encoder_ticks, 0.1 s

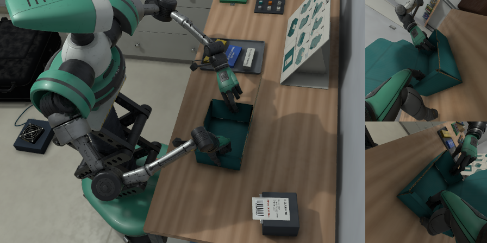R joints 44 33 -41 97 60 -80 -58, 515 -118 34, 26 -21 -94, -3 97 -22, 4, tips 17 36 122, 22 56 123, 6 55 123, -10 44 55, -22 42 51. L joints 34 58 -43 111 74 -37 -43, 506 144 52, 40 -10 -91, -31 92 -24, 78, tips 15 -4 125, 24 -93 125, 6 -100 125, -10 -40 67, -21 -39 59. Torso joints 249. Base. Camera 744 -859 1290, -26 56 -79, 95 29 -11
2552,2420,1585,3150,2733,1134,1384,4,17,36,122,22,56,123,6,55,123,-10,44,55,-22,42,51,2435,2708,1556,3315,2892,1626,1561,78,15,-4,125,24,-93,125,6,-100,125,-10,-40,67,-21,-39,59,249,0,0,2048

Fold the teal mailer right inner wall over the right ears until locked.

2551,2417,1585,3145,2733,1138,1383,0,21,69,105,21,45,118,5,41,114,-10,43,56,-22,42,51,2456,2694,1551,3288,2954,1596,1485,73,15,-13,124,24,-98,125,5,-100,125,-10,-41,67,-21,-39,59,249,0,0,2048
